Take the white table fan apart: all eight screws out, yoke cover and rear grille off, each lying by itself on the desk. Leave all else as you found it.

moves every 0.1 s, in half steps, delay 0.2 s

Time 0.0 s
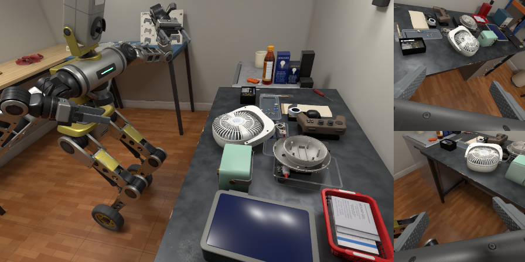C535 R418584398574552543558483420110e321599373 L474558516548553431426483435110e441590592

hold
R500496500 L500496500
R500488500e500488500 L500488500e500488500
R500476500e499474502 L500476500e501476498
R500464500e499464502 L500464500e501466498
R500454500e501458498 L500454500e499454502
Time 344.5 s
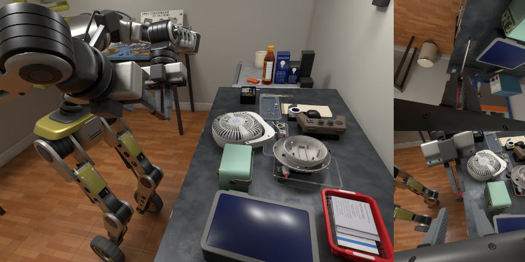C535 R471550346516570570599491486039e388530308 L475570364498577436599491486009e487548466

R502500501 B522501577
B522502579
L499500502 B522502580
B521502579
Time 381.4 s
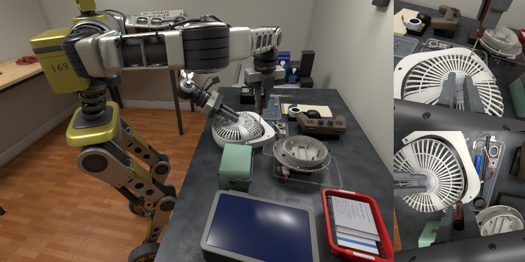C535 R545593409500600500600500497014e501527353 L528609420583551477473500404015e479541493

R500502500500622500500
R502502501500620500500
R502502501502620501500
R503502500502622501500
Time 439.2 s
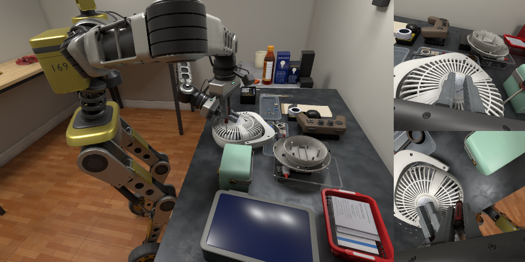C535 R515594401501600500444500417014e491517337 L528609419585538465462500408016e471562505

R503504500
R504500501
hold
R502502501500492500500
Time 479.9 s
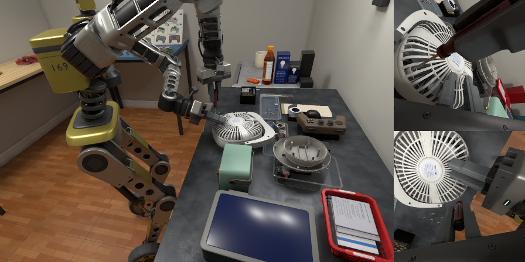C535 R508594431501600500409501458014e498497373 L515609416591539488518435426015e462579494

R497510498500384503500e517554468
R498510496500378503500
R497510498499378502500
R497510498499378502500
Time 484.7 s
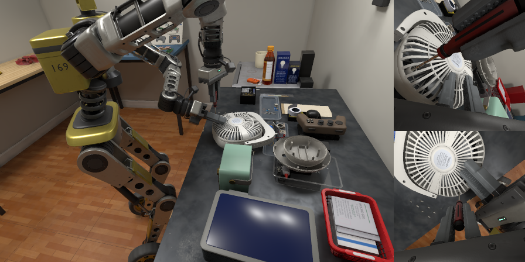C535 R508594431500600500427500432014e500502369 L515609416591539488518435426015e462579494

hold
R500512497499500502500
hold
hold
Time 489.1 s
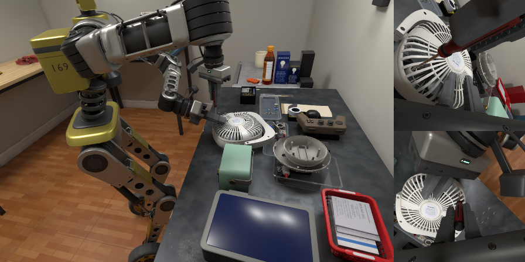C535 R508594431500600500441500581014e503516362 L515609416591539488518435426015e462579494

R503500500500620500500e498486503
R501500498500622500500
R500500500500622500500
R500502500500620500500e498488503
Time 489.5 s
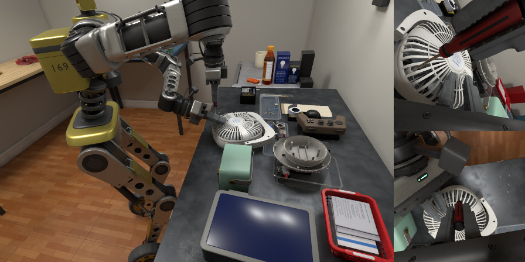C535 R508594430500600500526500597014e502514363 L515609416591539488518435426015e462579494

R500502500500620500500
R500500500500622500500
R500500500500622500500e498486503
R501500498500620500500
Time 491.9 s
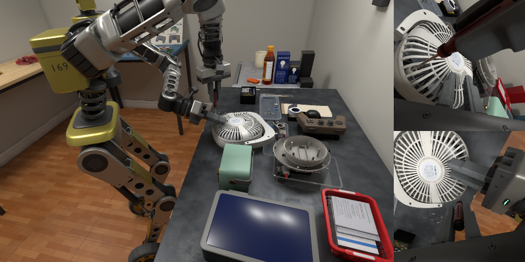C535 R508594431501600500410501455014e500502370 L515609416591539488518435426015e462579494

R500510497499378502500
R500510497499376504500
R500510497500376503500e504516495
R497510498499376502500e504514495
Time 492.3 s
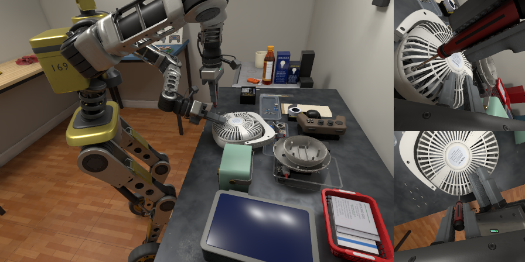C535 R508594431501600500476500403014e501506367 L515609416591539488518435426015e462579494

R497510498499376502500e505520494
R500510497499374502500e505520494
R500510497500374503500
R500510497500376503500
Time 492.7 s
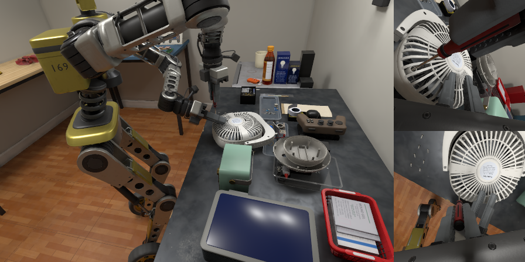C535 R508594431501600500561499420014e501508366 L515609416591539488518435426015e462579494

R500510497499376502500
R498510499499376502500e504516498
R498510499499376502500e503512500
R498510499498376503500e504516498
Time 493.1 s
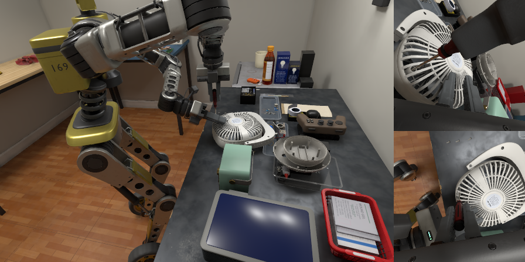C535 R508594430501600500600499498014e502512364 L515609416591539488518435426015e462579494

R500510497498376503500e504518495
R500510497499376504500e502514497
R500510497500376503500
R498510499499376502500
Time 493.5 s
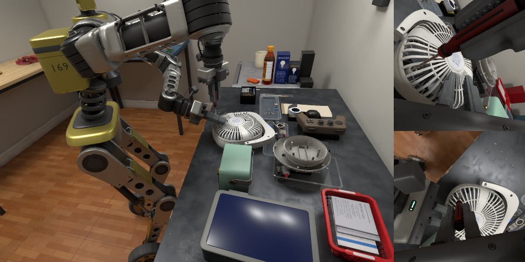C535 R508594431501600500564499577014e502514363 L515609416591539488518435426015e462579494

R498510499499376502500
R498510499499376502500e503512500
R498510499499374502500e502508501
R498508499499374502500e502510501
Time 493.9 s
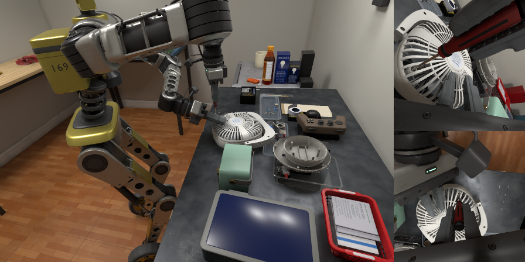C535 R508594431501600500480500598014e503516362 L515609416591539488518435426015e462579494

R500506500498392503500e503512500
R501502498500476503500
R501500498500566503500
R501498498500610503500e498488503
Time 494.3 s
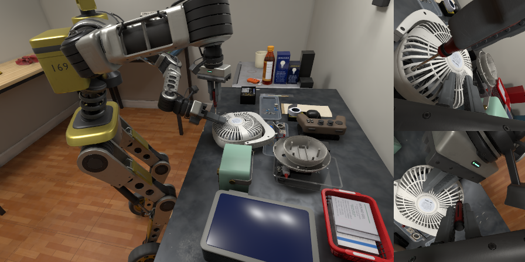C535 R508594431501600500418501557014e503517362 L515609416591539488518435426015e462579494

R503498500499618502500
R501500498500620500500
R501500498500622500500
R501500498500622500500e498486503
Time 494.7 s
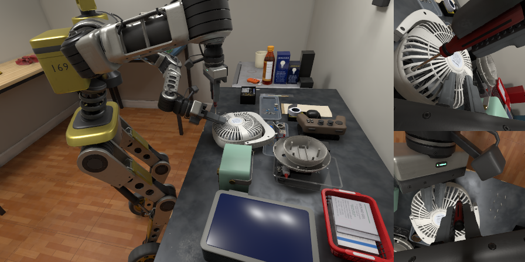C535 R508594431500600500482500598014e503515362 L515609416591539488518435426015e462579494

R502500501500622500500
R500502500500620500500
R500502500502620501500
R500500500500622500500e498486503
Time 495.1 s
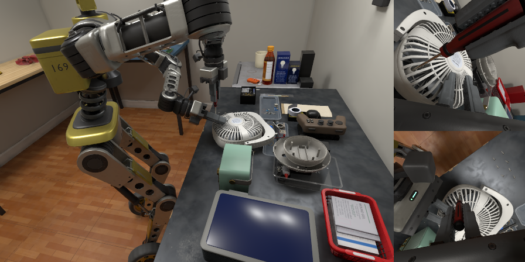C535 R508593431500600500566500575014e502513363 L515609416591539487518435426015e462579494

R501500498500622500500
R501500498500620500500
R500502500500620500500e498488506
R500502500500622500500
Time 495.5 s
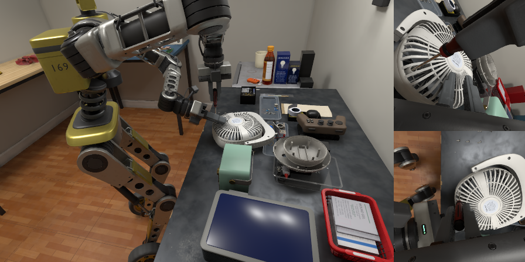C535 R508594430500600500600500496014e502511364 L515609416591539487518435426015e462579494

R502500501500622500500e496482509
R502500501500622500500
R502500501500620500500
R500500500500620500500e496482509
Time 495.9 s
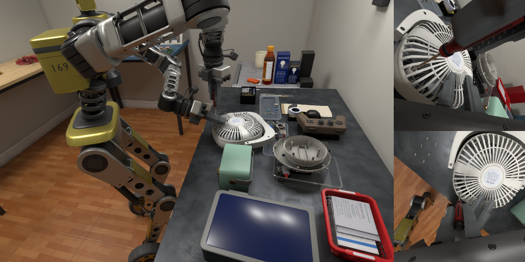C535 R508594431500600500559500419014e501508365 L515609416591539488518435426015e462579494

R500502500500622500500
R500502500500622500500
R503502500500622500500e494480511
R503502500500620500500
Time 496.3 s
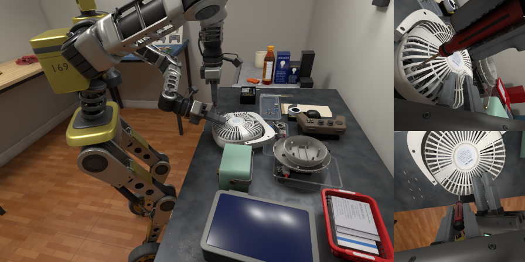C535 R508594431500600500474500403014e500505367 L515609416591539487518435426015e462579494

R500504500500612500500
R498508499502572501500
R498510499
hold
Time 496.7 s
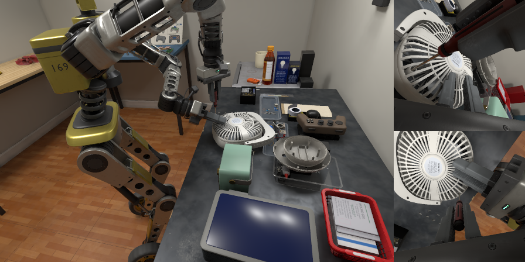C535 R508594431501600500411501454014e499501370 L515609416591539487518435426015e462579494

R498510499499500502500
hold
hold
R497510498500450503500e504510498
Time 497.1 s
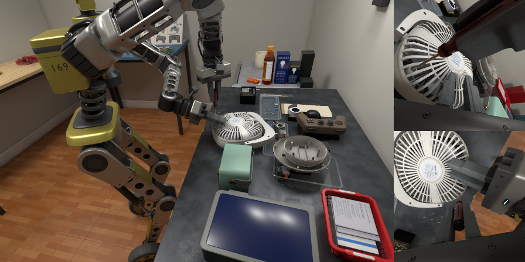C535 R508594431501600500409501459014e499500370 L515609416591539488518435426015e462579494

R497510498499400502500
R497510498499378502500
R500510497499376502500
R500510497500376503500
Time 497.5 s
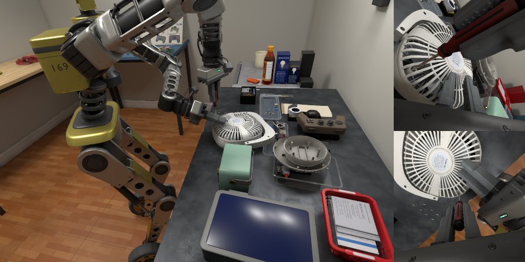C535 R508594431501600500436501423014e499501370 L515609416591539488518435426015e462579494

R500510497499376502500e506520492
R498510499499376502500e505518494
R498510499499376502500e506520492
R500510497500376503500e506522489
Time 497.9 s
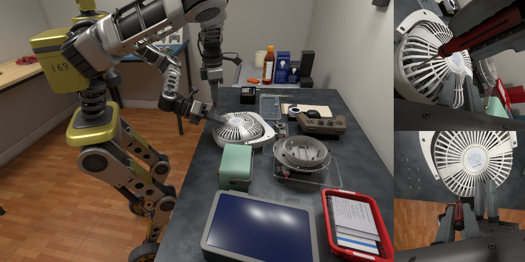C535 R508594431501600500520500402014e501506367 L515609416591539488518435426015e462579494

R500510497500374503500e504520491
R500510497499374502500
R498510499499376502500
R498510499499376502500
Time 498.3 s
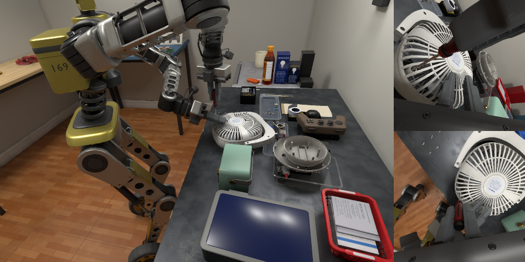C535 R508594430501600500584499445014e501508365 L515609416591539488518435426015e462579494

R500510497499376502500e504516495
R500510497500376503500e502512497
R500510497498376503500
R498510499499376502500
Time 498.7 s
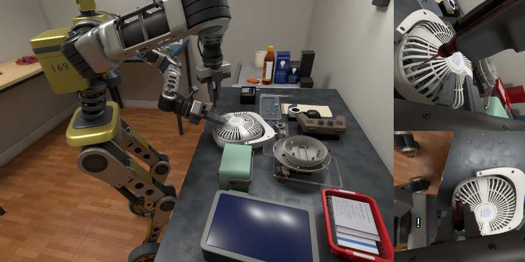C535 R508594430501600500591499541014e502511364 L515609416591539487518435426015e462579494

R498510499499376502500
R498510499499374502500
R498510499498374503500e503512500
R498510499498376503500e503510500
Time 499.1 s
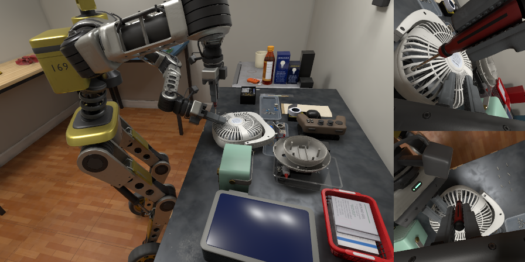C535 R508594431501600500535499594014e502514363 L515609416591539488518435426015e462579494

R498510499499376502500e503514500
R498508499499376502500e501510498
R500506500498392503500
R501502498500476503500
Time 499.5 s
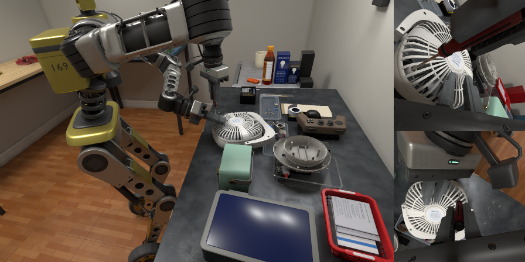C535 R508594431501600500439501579014e503516362 L515609416591539488518435426015e462579494

R502500497500564503500 L500514503
R501498498500610503500e499490502
R503498500499620502500
R501500498500620500500
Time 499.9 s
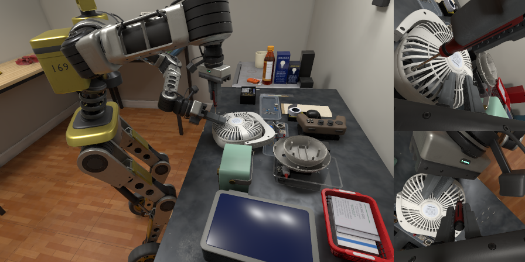C535 R508594431500600500441500581014e503516362 L515609415591539487518435426015e462579494

R501502498500620500500
R501500498500622500500e498486503
R502500501500622500500
R500500500500620500500
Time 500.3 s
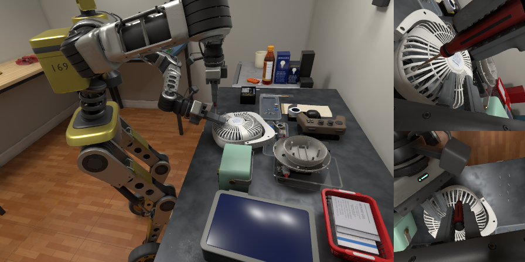C535 R508593430500600500526500597014e502515363 L515609415591539487518435426015e462579494

R500502500500620500500e498490506
R501502498500622500500
R501500498500622500500e496484505
R500500500500622500500
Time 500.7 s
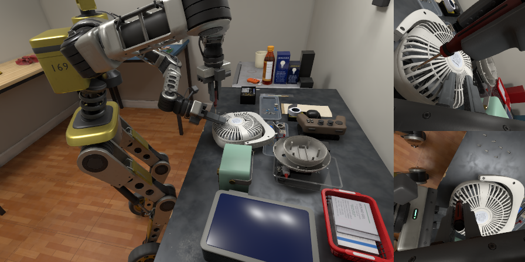C535 R508593430500600500592500540014e502512364 L515609415591539487518435426015e462579494

R500502500500620500500
R502502501500620500500e497484508
R500500500500622500500
R500500500500622500500
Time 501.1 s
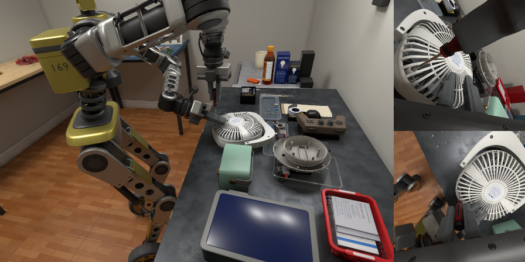C535 R508593430500600500588500453014e501509365 L515609415591539487518435426015e462579494

R502502501500620500500e494482511
R502502501500620500500
R502500501500622500500
R501500498500622500500
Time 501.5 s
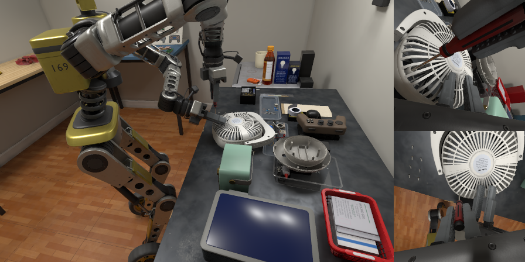C535 R508593431500600500519500402014e501505367 L515609415591539487518435426015e462579494

R502500501500622500500e500498500
R500502500500620500500
R501506498500612500500
R500508500500572500500
